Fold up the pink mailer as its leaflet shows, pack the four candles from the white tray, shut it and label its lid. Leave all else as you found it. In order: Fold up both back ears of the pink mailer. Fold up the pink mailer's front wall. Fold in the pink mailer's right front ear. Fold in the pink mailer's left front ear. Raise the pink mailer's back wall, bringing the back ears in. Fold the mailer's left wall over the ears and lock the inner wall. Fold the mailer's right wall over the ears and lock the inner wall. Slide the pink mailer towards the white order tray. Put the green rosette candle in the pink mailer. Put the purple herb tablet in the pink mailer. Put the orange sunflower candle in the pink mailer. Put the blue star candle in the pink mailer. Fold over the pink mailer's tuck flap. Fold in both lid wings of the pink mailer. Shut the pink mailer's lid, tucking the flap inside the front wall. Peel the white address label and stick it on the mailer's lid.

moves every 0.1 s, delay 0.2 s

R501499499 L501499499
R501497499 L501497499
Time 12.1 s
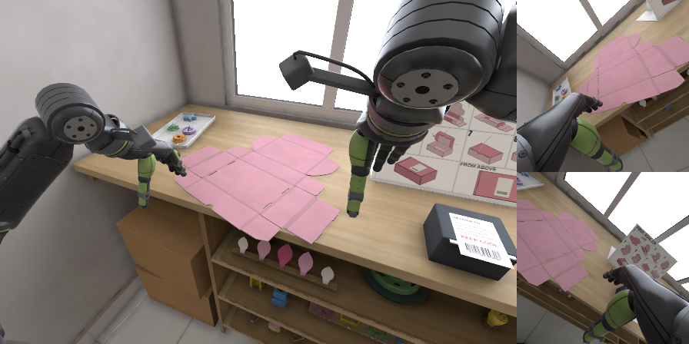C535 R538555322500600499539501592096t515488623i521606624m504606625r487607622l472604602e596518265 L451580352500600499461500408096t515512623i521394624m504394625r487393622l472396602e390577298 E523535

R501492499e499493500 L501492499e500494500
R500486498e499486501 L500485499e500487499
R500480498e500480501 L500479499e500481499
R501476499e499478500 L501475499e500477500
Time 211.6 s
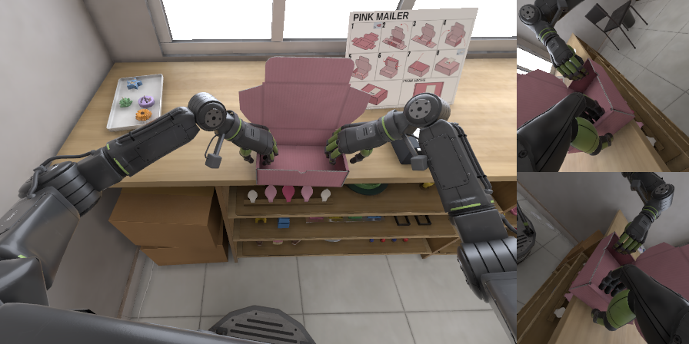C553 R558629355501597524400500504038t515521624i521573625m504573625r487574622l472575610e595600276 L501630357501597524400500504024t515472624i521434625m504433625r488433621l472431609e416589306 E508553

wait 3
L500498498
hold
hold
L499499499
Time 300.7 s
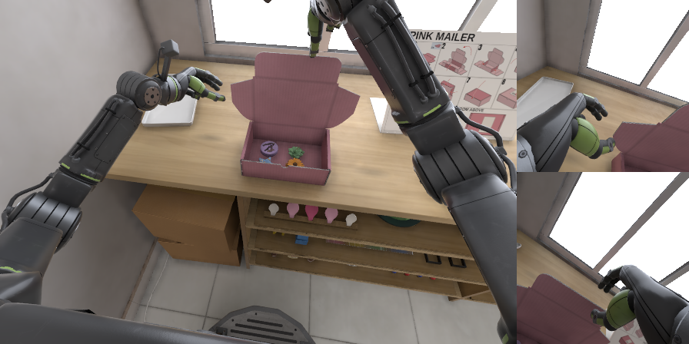C553 R530562383505594534513466593040t515519624i523574625m506575625r490540566l479539560e572569304 L474599393579558522527500404042t515481624i524425625m506424625r490460566l479461560e408596295 E508553

R504523504498500500500i500495500m500495500 L519506499501503500500t500495500i500504500m500504500
R504522504t500499500i501500500m500499500 L518505499501503500500t500496500i500504500m500504500
R502522504499500501500t500506499i500497500m500497499r500500499l500500499 L517505498500503500500t500501500i500501500m500501500
R502520503t500504500i500496500m500495500l501500500 L516504497500503500500t500494499i500502500m500502500r500500499l500500499
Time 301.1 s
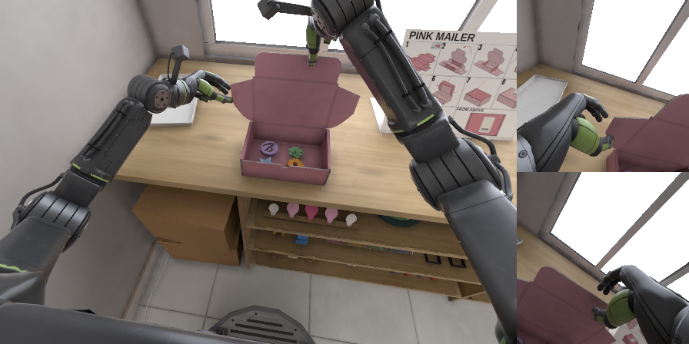C553 R531571385505595532513467594031t515524624i523569625m506569625r490540566l479539560e572573302 L481602393580558518522500403031t515475624i524430625m506429625r490460566l479461560e412598296 E508553

R501512501499500500500i500495500 L510502498t500496500i500504500m500504500
Rt500503500i500495500m500496500
Rt500503500i500495500m500495500 Lt500497500i500504500m500504500l501500500
Rt500504500i500495500m500495500 Lt500496500i500504500m500504500r500500501
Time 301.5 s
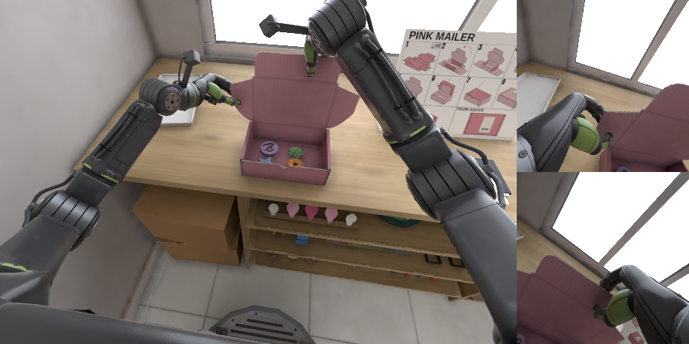C553 R531577386505595530514469594022t515528624i524564625m506564625r490540566l479539560e572576301 L486603392580558516520500402023t515471624i524434625m506433625r490460566l478461559e414599297 E508553

Rt500503500i500495500m500495500 Li500504500m500504500
Rt500503500i500495500m500495500 Lt499496500i500504500m500504500
Rt500504500i500495500m500495500 Lt499496500i500504500m500504500
Ri500495500m500495500 Lt500496500i500504500m500504500
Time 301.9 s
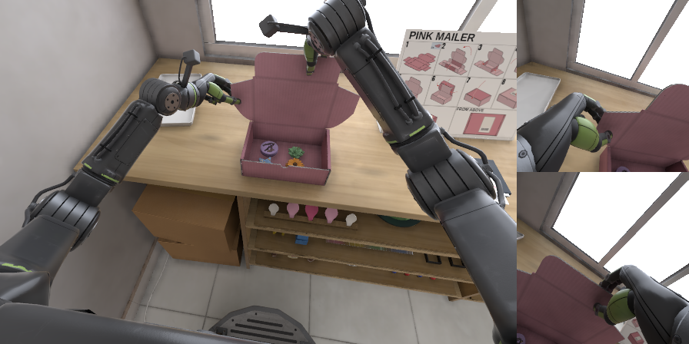C553 R531577386505595531514469594011t515532624i524558626m506558625r490540566l479539560e572576301 L486603392580558516520500402014t515467624i524439625m506438625r490460566l479461559e414599297 E508553

Rt500504500i500494500m500495500 Lt500496500i500504500m500505500
Rt500504500m500495500 Lt500496500i500504500m500505500
Rt500504500 Lt500496500i500504500m500505500
Rt500506498i499496498m500497498 Lt500495500i500505500m501500500
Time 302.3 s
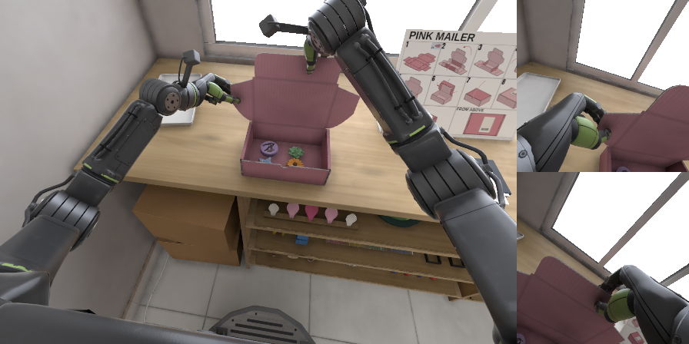C553 R531577386505595531514469594002t515536624i524552626m506552626r490540566l479539560e572576301 L486603392580558516520500402004t515462624i524444625m506443625r490460566l479461559e414599297 E508553

Rt502518493i497490496m499492495r500501498l500500498 Lt500500499i500505500m500499499
Rt503528486i496485493m499487491r500500497 Lt501490496i499503498m499506497r500500499
Rt504530485i496485492m499486491r500500497l500500497 Lt502479491i497508496m499513494r500500497l500500498
Ri495484493m500486492r500500497 Lt504469485i496512493m499517492
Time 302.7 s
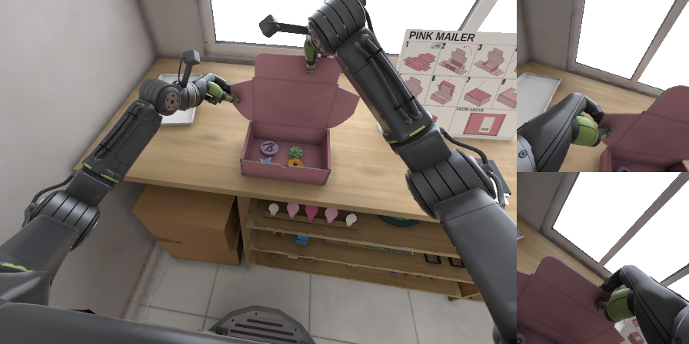C553 R531577386505595530514469594000t515538624i525551625m505551625r490540564l479539558e572576301 L486603392580558516520500402001t515461624i524448626m506443625r490460566l479461559e414599297 E508553

Ri494485493r500500497l501500498 Li497513494r500500497l501500497
Rr500500497l501501498 Lr500500497
Rt503528486i498483492r500500497l500501498 Lr500500497l501499497
Lr500500497
